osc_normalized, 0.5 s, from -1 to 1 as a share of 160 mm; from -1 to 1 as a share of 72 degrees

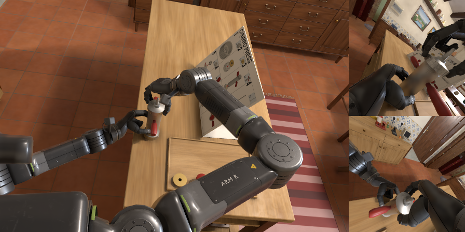R 477 -330 174, -1 -1 -100, 76 65 -1, 59, tips 15 10 124, 24 83 125, 7 83 125, -10 41 65, -22 40 58. L 476 -323 64, -8 -97 -23, -100 8 0, 43, tips 15 -17 124, 25 -75 126, 6 -75 126, -10 -43 56, -22 -42 51. Base. Camera -114 -191 888, 59 -21 -78, -12 -98 17

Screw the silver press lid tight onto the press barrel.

[-0.006, 0.012, 0.000, 0.001, 0.000, 0.741, -0.21, 0.000, 0.000, 0.000, 0.000, 0.000, 0.000, 0.000, 0.000, 0.000, 0.000, 0.000, 0.000, 0.003, -0.006, 0.010, 0.000, 0.000, 0.000, 0.000, 0.000, 0.000, 0.42, 0.000, 0.000, 0.000, 0.000, 0.000, 0.000, 0.000, 0.000, 0.000, 0.000, 0.000, 0.000, 0.000, 0.000, 0.000, 0.000, 0.000, 0.000]
